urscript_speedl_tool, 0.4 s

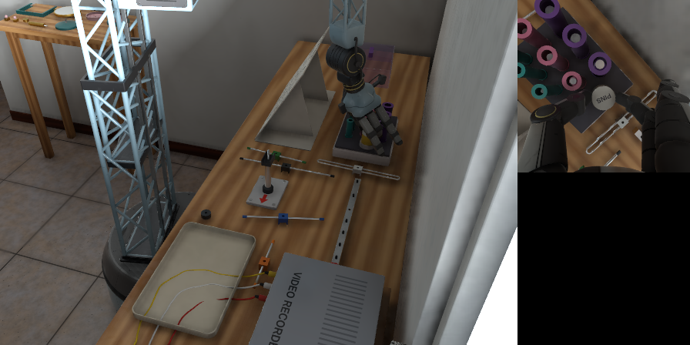R 338 835 1303, 37 92 13, 44 -5 -90, 37, tips 0 -32 175, 30 103 174, 0 29 177, -30 95 176. Camera 937, 0 61 79, 100 0 0

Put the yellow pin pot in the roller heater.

speedl(in_tool([0.004, 0.001, -0.008, 0.00, 0.00, 0.00]), a=5)
rq_move(192)
set_thumb([0.000, -0.019, 0.005])
set_index([0.000, -0.012, 0.010])
set_middle([0.000, 0.030, 0.008])
set_ring([0.000, 0.000, 0.000])
